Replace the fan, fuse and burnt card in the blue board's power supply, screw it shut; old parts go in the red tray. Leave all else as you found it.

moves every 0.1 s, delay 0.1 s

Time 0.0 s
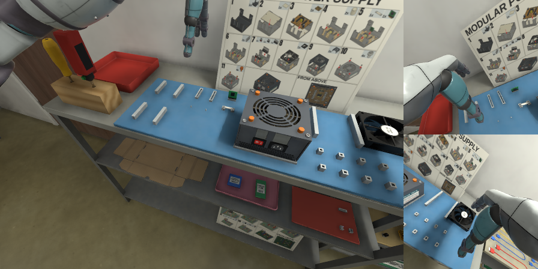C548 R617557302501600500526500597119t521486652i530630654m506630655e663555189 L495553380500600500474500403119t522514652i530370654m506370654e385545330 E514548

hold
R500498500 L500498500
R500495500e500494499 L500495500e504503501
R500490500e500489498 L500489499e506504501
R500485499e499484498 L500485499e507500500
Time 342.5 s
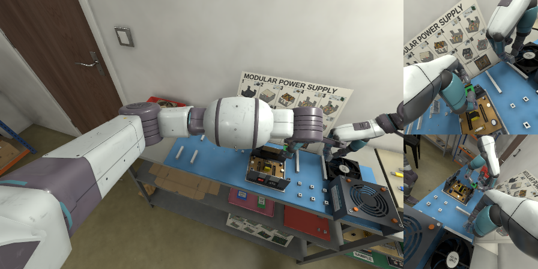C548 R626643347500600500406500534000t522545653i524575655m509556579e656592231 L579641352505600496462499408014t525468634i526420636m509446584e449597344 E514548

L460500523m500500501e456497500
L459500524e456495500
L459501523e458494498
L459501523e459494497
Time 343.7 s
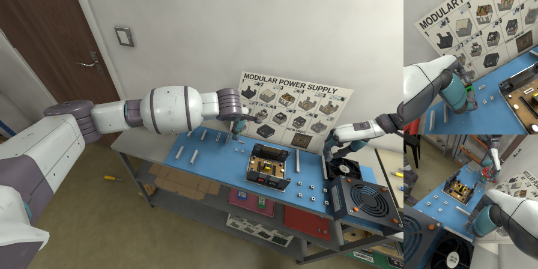C548 R626642347500600500406500534000t522545653i524575655m509556579e656592231 L538647378507600495462498408014t525468634i526420636m509446585e409593339 E514548

L486514512
L492509506
hold
L500500500
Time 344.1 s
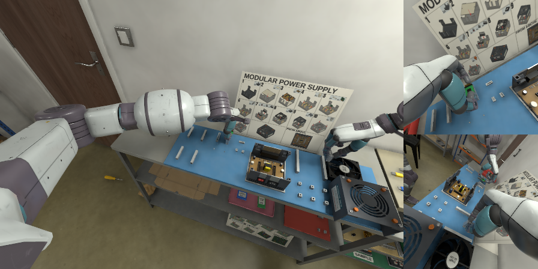C548 R626642347500600500406500534000t522545653i524575655m509556579e656592231 L532654383507600495462498408014t525468634i526420636m509446585e404595337 E514548

hold
L500501500501500500500
L499506499
L498512498502500499500
L498513498502500499500
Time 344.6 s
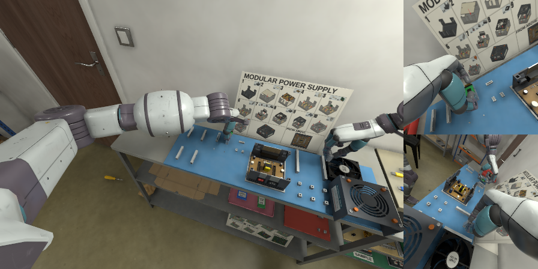C548 R626642347500600500406500534000t522545653i524575655m509556579e656592231 L532655383507600496462499408014t525468634i526420636m509446585e404596336 E514548

L499510498e499502498
L500506499
L500504500
L500505500
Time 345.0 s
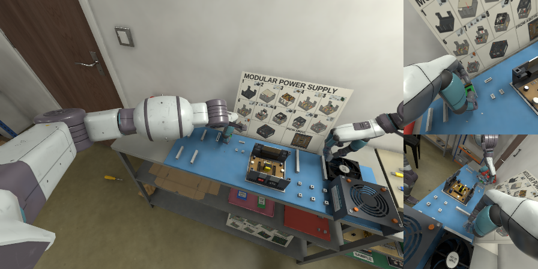C548 R626642347500600501406500534000t522545653i524575655m509556579e656592231 L531659382508600498462501408014t525468634i526420636m509446585e403597335 E514548

hold
hold
hold
hold
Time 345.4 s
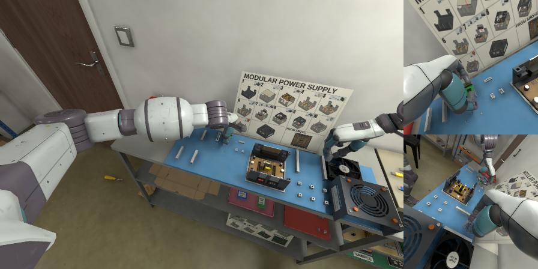C548 R626643347500600500406500534000t522545653i524575655m509556579e656592231 L531660382508600498462501408014t525468634i526420636m509446585e403598335 E514548

hold
L501500499t499499499i500502499
Lt500499500i500501500
Lt500501500i500499500
hold
Lt500502500i500499500
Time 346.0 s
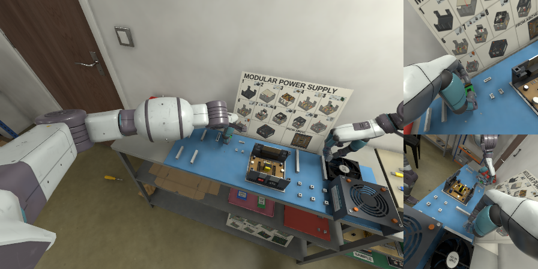C548 R626643347500600500406500534000t522545653i524575655m509556579e656592231 L532660382508600498462501408015t524468634i526419636m509446585e403598335 E514548

Lt500502500i500498500
hold
Lt500504500i499494500
Lt500503500i499493499m500500504
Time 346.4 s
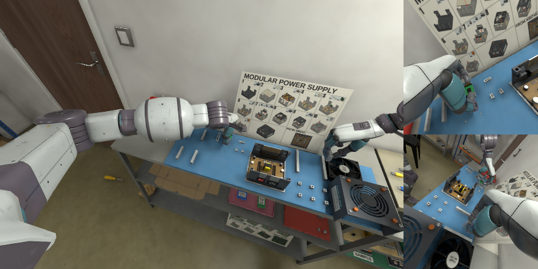C548 R626643347500600500406500534000t522545653i524575655m509556579e656592231 L532660382508600498462501408018t524470634i526417636m509446585e403598335 E514548

Lt500501500i499493499m500500506
Lt500499500m500500506
Lm500500504
hold
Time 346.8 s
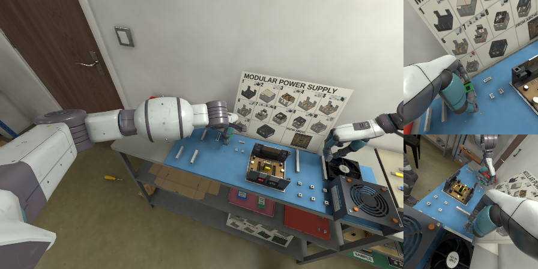C548 R626643347500600500406500534000t522545653i524575655m509556579e656592231 L532660382508600498462501408024t524472634i525409635m509446591e403598335 E514548

Li500501500
hold
Li500502500m500500501
Li500502500
hold
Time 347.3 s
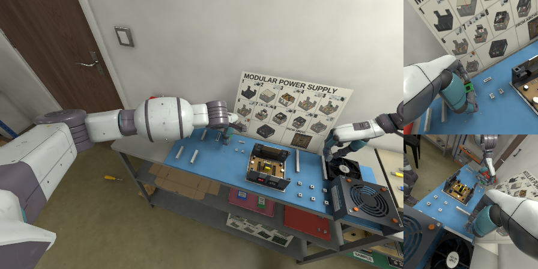C548 R626643347500600500406500534000t522545653i524575655m509556579e656592231 L532660382508600498462501408023t524472634i525411635m509446593e403598335 E514548

L500499500i500502500
L500494500
L499488499
L498481495
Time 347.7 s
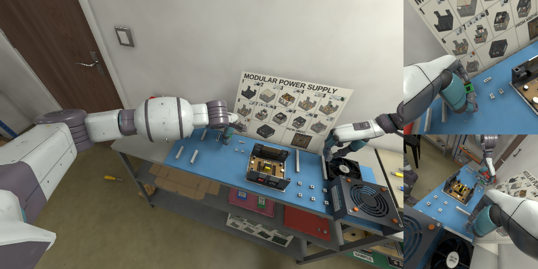C548 R626643347500600500406500534000t522545653i524575655m509556579e656592231 L531659382508600498462501408022t524471634i525413635m509446593e403597335 E514548

L497480492502502501500
L498485491506508503500
L498492491509512504500i500499500
L498497493511514505500e491492500
